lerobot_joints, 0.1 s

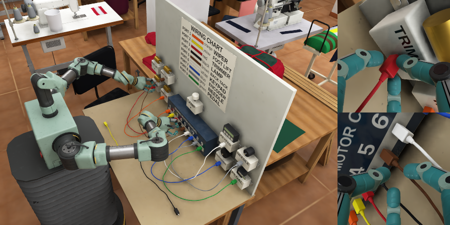R joints 93 29 -107 109 61 -87 -58, 634 -112 100, 77 -1 -64, -64 1 -77, 23, tips 0 -13 147, 19 11 146, -20 11 146. L joints 84 51 -100 90 45 -46 -98, 716 326 79, 82 -3 -57, 57 -1 82, 23, tips 0 12 147, 20 -11 146, -20 -11 147. Torso joints 295. Base. Camera -11 -1082 1287, 39 63 -68, 86 -51 2
{"right_j1.pos": 93.0, "right_j2.pos": 29.1, "right_j3.pos": -106.7, "right_j4.pos": 109.3, "right_j5.pos": 60.5, "right_j6.pos": -87.3, "right_j7.pos": -58.2, "right_grip.pos": 16, "right_thumb_x.pos": 0.0, "right_thumb_y.pos": -13.3, "right_thumb_z.pos": 146.6, "right_index_x.pos": 19.3, "right_index_y.pos": 11.1, "right_index_z.pos": 146.5, "right_middle_x.pos": -19.6, "right_middle_y.pos": 11.1, "right_middle_z.pos": 146.5, "left_j1.pos": 84.3, "left_j2.pos": 50.8, "left_j3.pos": -100.3, "left_j4.pos": 89.7, "left_j5.pos": 45.4, "left_j6.pos": -45.6, "left_j7.pos": -98.1, "left_grip.pos": 16, "left_thumb_x.pos": 0.0, "left_thumb_y.pos": 12.2, "left_thumb_z.pos": 147.1, "left_index_x.pos": 19.8, "left_index_y.pos": -11.3, "left_index_z.pos": 146.2, "left_middle_x.pos": -20.1, "left_middle_y.pos": -11.1, "left_middle_z.pos": 146.6, "t1.pos": 295.1, "forward.pos": 0.0, "left.pos": 0.0, "turn_left.pos": 0.0}

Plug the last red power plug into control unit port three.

{"right_j1.pos": 93.0, "right_j2.pos": 29.1, "right_j3.pos": -106.7, "right_j4.pos": 109.3, "right_j5.pos": 60.5, "right_j6.pos": -87.3, "right_j7.pos": -58.3, "right_grip.pos": 4, "right_thumb_x.pos": 0.0, "right_thumb_y.pos": -13.4, "right_thumb_z.pos": 147.2, "right_index_x.pos": 8.4, "right_index_y.pos": 5.1, "right_index_z.pos": 146.4, "right_middle_x.pos": -8.7, "right_middle_y.pos": 5.2, "right_middle_z.pos": 146.4, "left_j1.pos": 84.3, "left_j2.pos": 50.7, "left_j3.pos": -100.3, "left_j4.pos": 89.6, "left_j5.pos": 45.4, "left_j6.pos": -45.5, "left_j7.pos": -98.1, "left_grip.pos": 16, "left_thumb_x.pos": 0.0, "left_thumb_y.pos": 13.5, "left_thumb_z.pos": 147.5, "left_index_x.pos": 20.2, "left_index_y.pos": -11.9, "left_index_z.pos": 145.6, "left_middle_x.pos": -19.9, "left_middle_y.pos": -11.1, "left_middle_z.pos": 146.6, "t1.pos": 295.0, "forward.pos": 0.1, "left.pos": 0.0, "turn_left.pos": 0.0}
